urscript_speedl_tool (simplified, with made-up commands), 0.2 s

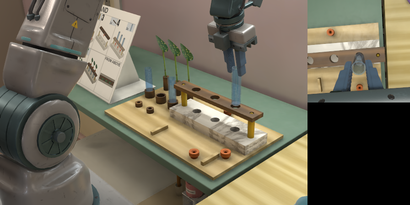R 177 409 961, 16 98 13, 63 0 -78, 23. Camera 624, -3 45 89, 100 7 0

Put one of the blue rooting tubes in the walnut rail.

speedl(in_tool([-0.013, -0.001, 0.046, 0.04, -0.01, 0.01]), a=5)
rq_move(218)
